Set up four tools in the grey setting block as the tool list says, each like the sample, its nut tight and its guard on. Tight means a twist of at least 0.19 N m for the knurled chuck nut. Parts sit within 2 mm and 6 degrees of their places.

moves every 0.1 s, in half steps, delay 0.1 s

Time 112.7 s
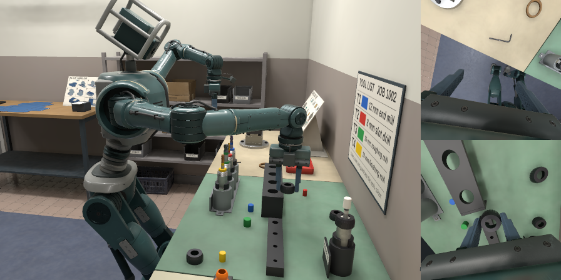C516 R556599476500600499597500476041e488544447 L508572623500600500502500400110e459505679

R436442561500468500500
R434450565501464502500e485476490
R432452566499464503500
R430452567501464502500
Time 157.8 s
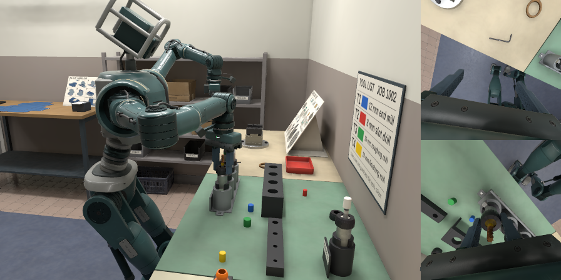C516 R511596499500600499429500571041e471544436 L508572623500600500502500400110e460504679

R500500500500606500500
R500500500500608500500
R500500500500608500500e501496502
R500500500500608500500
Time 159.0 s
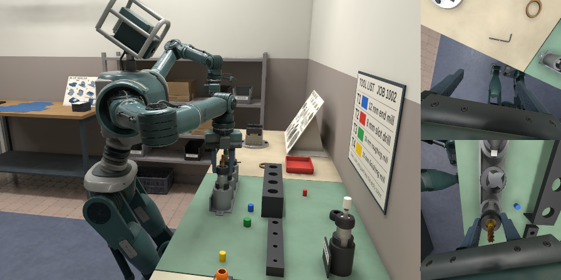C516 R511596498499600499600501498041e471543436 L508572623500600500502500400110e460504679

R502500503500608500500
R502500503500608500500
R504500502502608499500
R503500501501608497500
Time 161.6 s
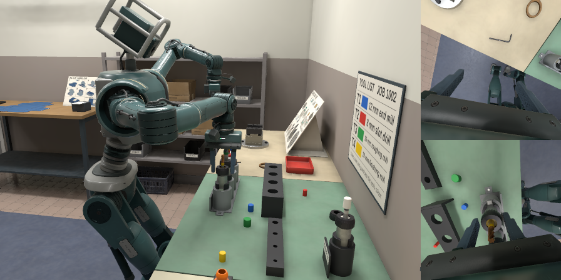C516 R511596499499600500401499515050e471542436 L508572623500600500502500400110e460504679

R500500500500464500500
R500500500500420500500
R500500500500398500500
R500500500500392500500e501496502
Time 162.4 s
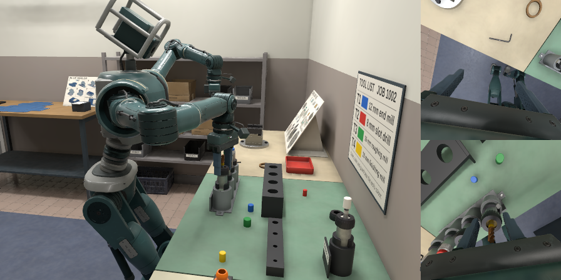C516 R511596499499600499450499413050e471542436 L508572623500600500502500400110e460504679

R500500500500392500500e500496500
R500500500500392500500
R500500500502392499500
R500500500500390500500
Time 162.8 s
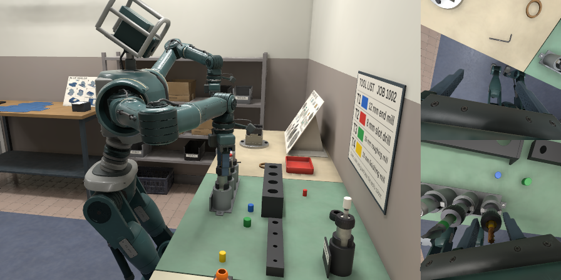C516 R511596499499600499519499402050e472542436 L508572623500600500502500400110e460504679

R500500500500390500500
R500500500500392500500e501500502
R500500500500392500500
R500500500500392500500
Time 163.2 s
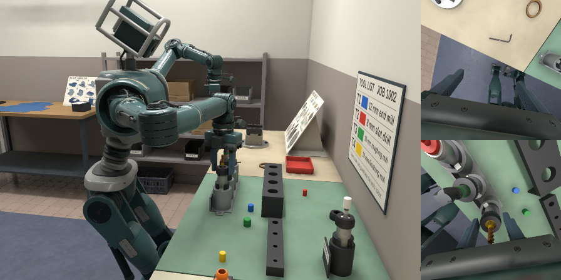C516 R511596499500600499590500456050e472543436 L508572623500600500502500400110e460504679

R500500500501392502500e501498502
R500500500501392502500
R500500500500392500500
R499500498500392500500
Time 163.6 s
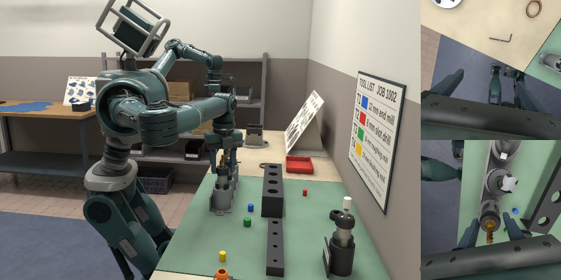C516 R511596499499600499594501535050e472543436 L508572623500600500502500400110e460504680

R500500500500392500500
R500500500500392500500e501498502
R500500500500392500500
R500500500500392500500
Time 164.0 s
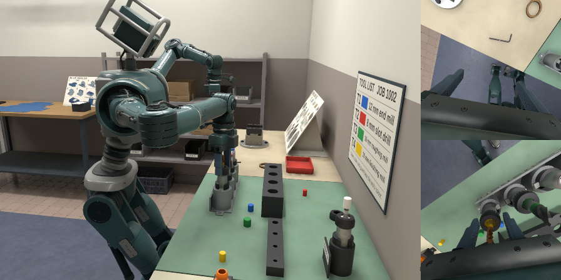C516 R511596499499600499539501592050e472543436 L508572623500600500502500400110e460503680

R500502500500392500500
R500500500500392500500e500496500 Le499500498
R500500500500392500500
R500498500500394500500
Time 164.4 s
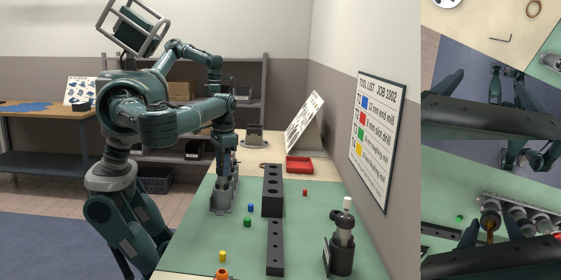C516 R511596499500600499460501592050e471543436 L508572623500600500502500400110e460503679

R500500500500428500500
R500500500500472500500
R500500500
R500500500500500500460
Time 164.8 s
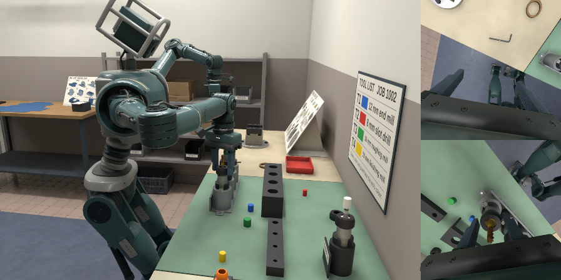C516 R511596499500600499426500567050e471544436 L508572623500600500502500400110e460503679

R500500500500500500460
R500500500500500500460
R500500500500500500490
R500500500500504500490
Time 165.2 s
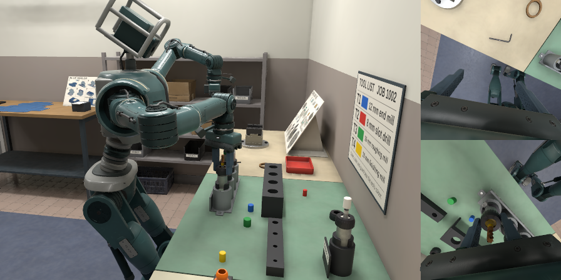C516 R511596499500600499426500567041e471544436 L508572623500600500502500400110e460503679

R500500500500538500490
R500500500500580500500
R500500500500602500500e501496502
R500500500500606500500
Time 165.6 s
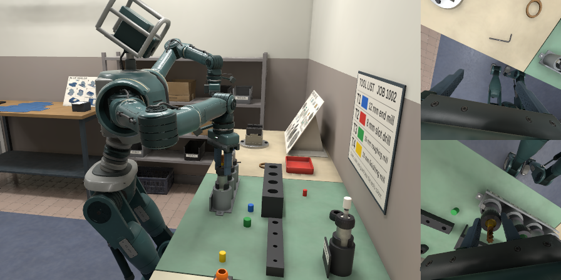C516 R511596499500600499457500590041e471544436 L508572623500600500502500400110e460503679

R500500500500608500500
R500500500500608500500e501498502
R500500500500608500500
R501500502500608500500
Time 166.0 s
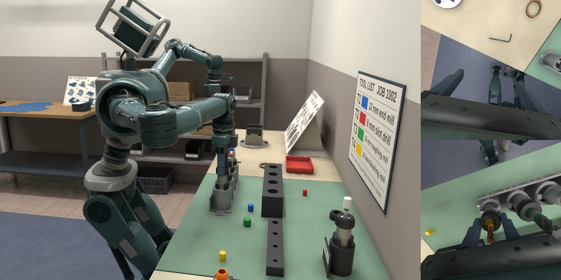C516 R511596499499600499535501593041e471543436 L508572623500600500502500400110e460503679

R501500502500610500500e500494500
R501500502500610500500
R501500502500608500500
R501500502500608500500
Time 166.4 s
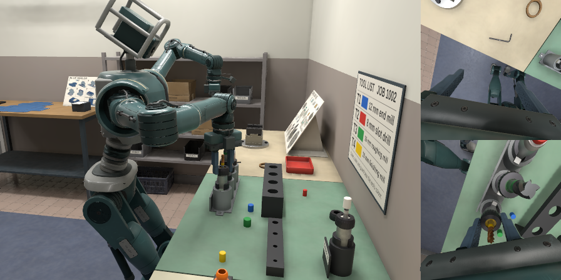C516 R511596498499600499593501538041e471543436 L508572623500600500502500400110e460504679

R501500502502608499500
R501500502502608499500e498496501
R502500503500608500500
R502500503500608500500
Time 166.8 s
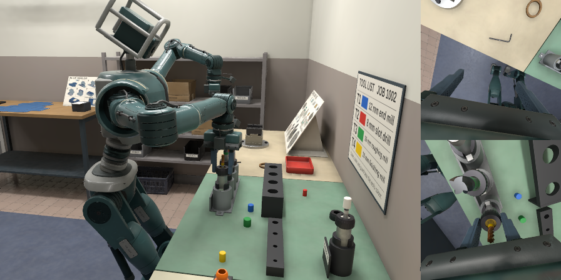C516 R511596498499600499591501459041e471543436 L508572623500600500502500400110e460504679

R501500502501608497500
R503500501501610497500
R504500502500610500500e499492498
R504500502500608500500
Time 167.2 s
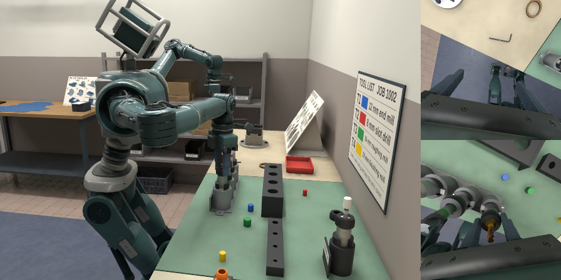C516 R511596499499600499533500405041e471543435 L508572623500600500502500400110e459504679

R503500501499608498500
R503500501499608498500
R503500501499608498500
R504500500500608500500
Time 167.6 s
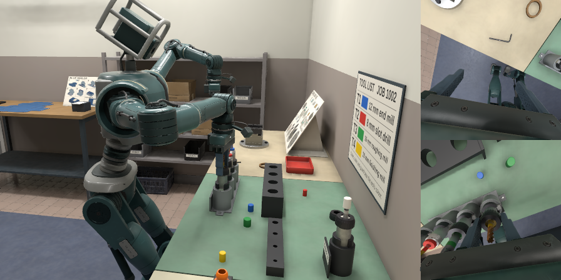C516 R511596499499600499463499407041e471542436 L508572623500600500502500400110e459504679

R504500500500610500500e500492500
R502500499499610498500
R502500499499608498500
R502500499500606500500
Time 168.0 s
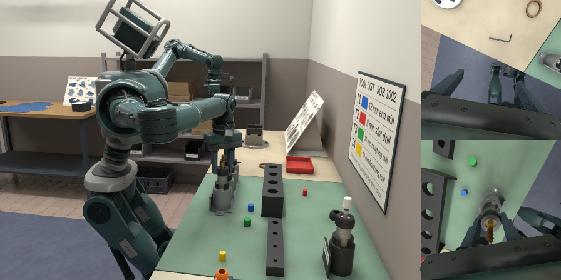C516 R511597499499600499404499473041e471541436 L508572623500600500502500400110e459504679

R502500499500572500500
R502500499500528500500
R502500499500506500500
hold
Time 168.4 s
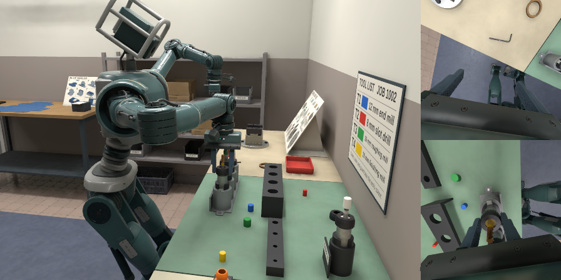C516 R511597499499600500401499514041e471542436 L508572623500600500502500400110e459504679

R502500499500500500514
R502500499500500500509
hold
hold
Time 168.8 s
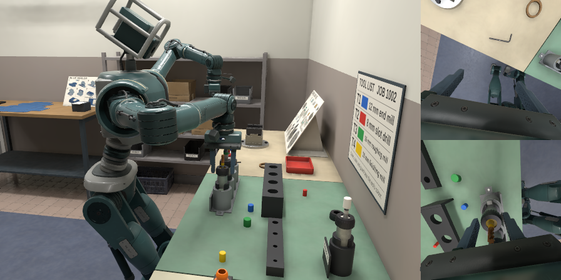C516 R511597499499600500401499515050e471542436 L508572623500600500502500400110e459504679

R498500501500496500500
R500500500500462500500
R500500500500420500500
R500500500500398500500e500496500
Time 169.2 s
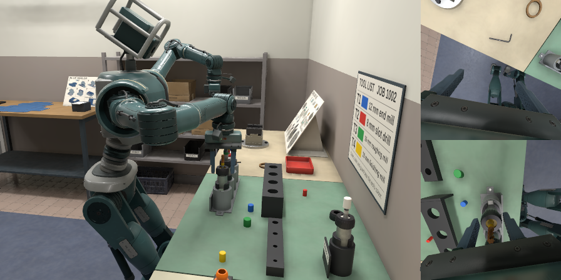C516 R511596499499600500400499495050e471542436 L508572623500600500502500400110e459504679

R500502500500392500500
R500500500500392500500
R500500500500392500500
R500500500500392500500
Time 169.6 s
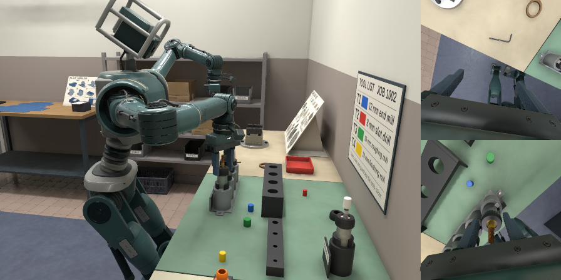C516 R511597499499600499434499425050e471542436 L508572623500600500502500400110e460504679

R500500500500392500500e500498500
R500500500500392500500
R500500500500392500500
R500500500500392500500
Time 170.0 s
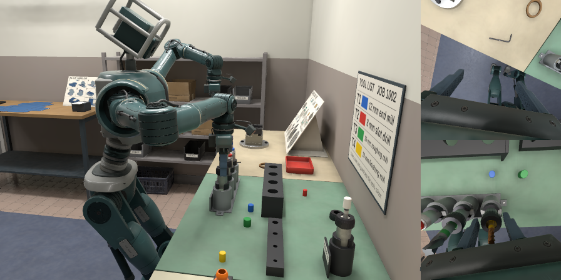C516 R511597499499600499509499400050e472542436 L508572623500600500502500400110e460504679

R500500500500392500500e500496500
R498500501500392500500 Le501502502
R500500500500392500500
R500500500501392502500
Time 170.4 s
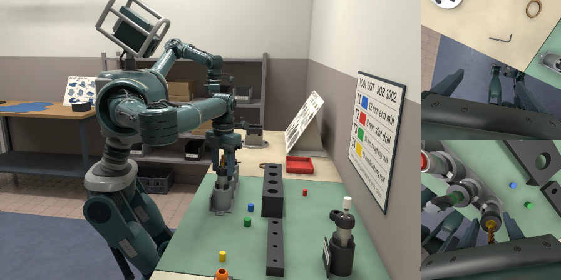C516 R511597499500600499579500438050e472542436 L508572623500600500502500400110e460504679

R500500500501392502500e500496500
R500500500500392500500
R500500500502392499500
R500500500500392500500
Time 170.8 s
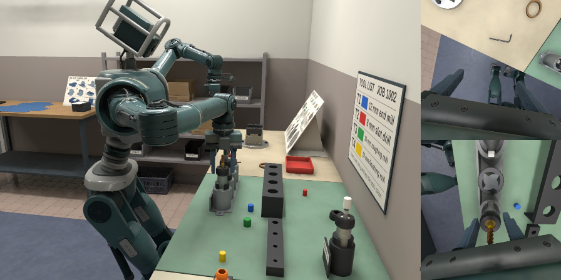C516 R511597499499600499599501515050e472542436 L508572623500600500502500400110e460503680

R500500500500392500500
R500500500500392500500e501500502
R499500498500392500500
R500500500500392500500
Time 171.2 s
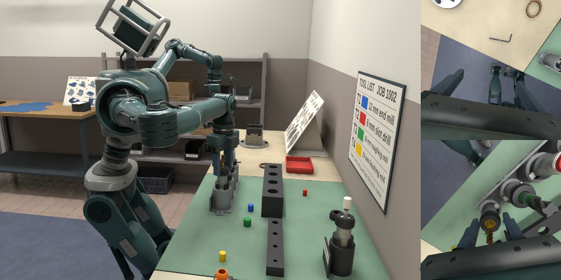C516 R511597499499600499557501582050e472543436 L508572623500600500502500400110e460503680

R500500500500392500500e500498500 Le499500498
R502500499500392500500
R500500500500392500500
R500500500500392500500
